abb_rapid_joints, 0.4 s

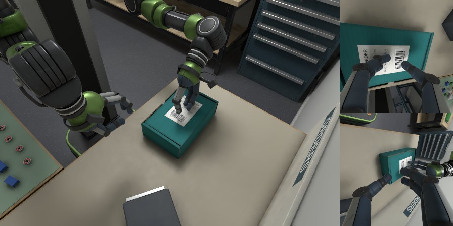R joints 9 3 116 6 -111 -98, 477 -170 1003, 9 70 -71, -12 71 69, 18, tips 0 -19 145, 12 17 146, -12 17 147. L joints -9 10 89 57 -83 100, 538 13 919, 8 -32 -94, 2 -95 33, 31, tips 0 20 146, 12 -21 147, -12 -37 148. Torso joints 709. Base. Camera 786 -360 1447, -39 49 -78, 76 64 2
T_ROB_R: MoveAbsJ [8.6,2.7,115.9,6.3,-111.1,-97.5], vmax, fine, tool0;
T_ROB_R: g_MoveTo 18.2;
T_ROB_R: Set_thumb [0.0,-18.6,145.1];
T_ROB_R: Set_index [11.5,16.6,146.2];
T_ROB_R: Set_middle [-11.5,16.9,146.5];
T_ROB_L: MoveAbsJ [-8.8,9.9,89.3,57.1,-83.2,100.5], vmax, fine, tool0;
T_ROB_L: g_MoveTo 31.3;
T_ROB_L: Set_thumb [0.0,19.6,145.6];
T_ROB_L: Set_index [11.5,-20.6,147.3];
T_ROB_L: Set_middle [-11.5,-36.9,148.1];
Set_torso [709.4];
Set_base [0.0,0.0,0.0];

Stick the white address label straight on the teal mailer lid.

T_ROB_R: MoveAbsJ [8.8,1.9,117.8,5.8,-111.4,-98.0], vmax, fine, tool0;
T_ROB_R: g_MoveTo 18.6;
T_ROB_R: Set_thumb [0.0,-19.1,144.3];
T_ROB_R: Set_index [11.5,16.3,146.1];
T_ROB_R: Set_middle [-11.5,16.6,146.5];
T_ROB_L: MoveAbsJ [-11.9,10.2,89.5,57.3,-80.8,102.4], vmax, fine, tool0;
T_ROB_L: g_MoveTo 21.5;
T_ROB_L: Set_thumb [0.0,20.0,145.3];
T_ROB_L: Set_index [11.5,-19.0,146.9];
T_ROB_L: Set_middle [-11.5,-17.7,148.1];
Set_torso [708.4];
Set_base [-0.1,-0.1,-0.1];
